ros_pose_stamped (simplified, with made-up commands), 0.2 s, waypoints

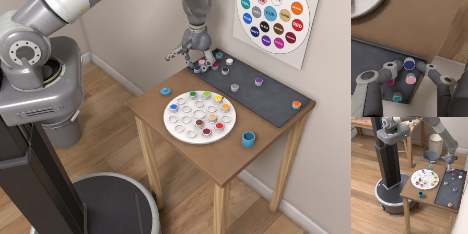R 573 287 830, -1 2 -100, -70 71 2, 31, tips 0 -28 176, 30 125 157, 0 26 178, -30 125 157. Base. Camera 312 -786 1687, 10 69 -72, 98 -21 -7
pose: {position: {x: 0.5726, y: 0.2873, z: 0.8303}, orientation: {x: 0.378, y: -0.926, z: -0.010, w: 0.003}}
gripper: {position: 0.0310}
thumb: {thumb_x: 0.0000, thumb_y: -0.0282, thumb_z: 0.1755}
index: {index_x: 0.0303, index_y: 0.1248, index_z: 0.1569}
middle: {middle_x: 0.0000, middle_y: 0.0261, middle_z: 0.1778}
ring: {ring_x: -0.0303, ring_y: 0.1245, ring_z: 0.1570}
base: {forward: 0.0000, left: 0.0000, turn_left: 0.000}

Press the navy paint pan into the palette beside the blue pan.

pose: {position: {x: 0.5716, y: 0.2884, z: 0.8292}, orientation: {x: 0.378, y: -0.926, z: -0.010, w: 0.003}}
gripper: {position: 0.0221}
thumb: {thumb_x: 0.0000, thumb_y: -0.0272, thumb_z: 0.1755}
index: {index_x: 0.0303, index_y: 0.1250, index_z: 0.1572}
middle: {middle_x: 0.0000, middle_y: 0.0250, middle_z: 0.1778}
ring: {ring_x: -0.0303, ring_y: 0.1239, ring_z: 0.1570}
base: {forward: 0.0001, left: 0.0000, turn_left: 0.000}
